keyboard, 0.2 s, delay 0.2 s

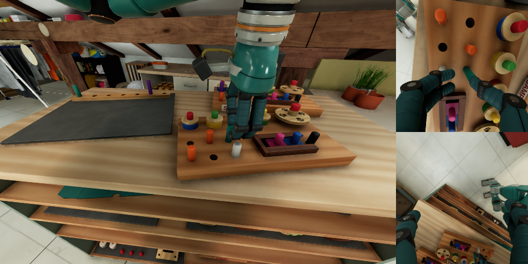R 386 -95 -123, 0 100 0, -85 0 -53, 126, tips 0 -75 146, 12 74 147, -12 74 147. L 74 151 232, -1 98 17, -11 -17 98, 21, tips 0 20 145, 12 -19 146, -12 -18 146. Base. Head 46 36. Camera 239, 0 59 81, 100 0 0

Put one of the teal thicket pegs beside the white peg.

L> r9 x2 thumb 0 0 1
